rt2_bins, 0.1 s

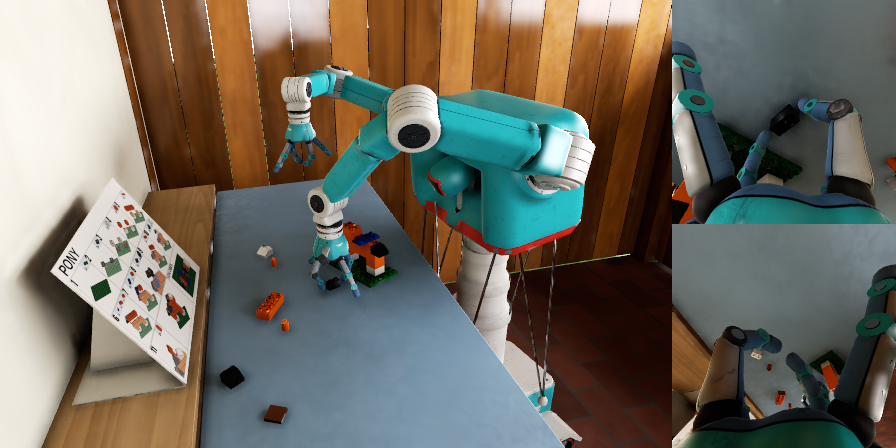R 396 -345 200, 1 0 -100, -29 96 -1, 11, tips 0 -13 111, 96 0 108, 0 12 111, -92 0 112. L 454 8 20, 1 0 -100, 98 21 1, 46, tips 0 30 123, 96 0 108, 0 -30 123, -97 0 108. Base. Camera 796 959 651, -32 -84 -43, -92 38 -5

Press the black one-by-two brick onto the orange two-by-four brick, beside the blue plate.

0 128 128 128 128 128 128 231 128 128 128 128 128 128 128 128 128 128 128 128 128 128 128 128 128 128 200 128 123 128 128 128 128 128 133 128 128 128 128 128 128 128
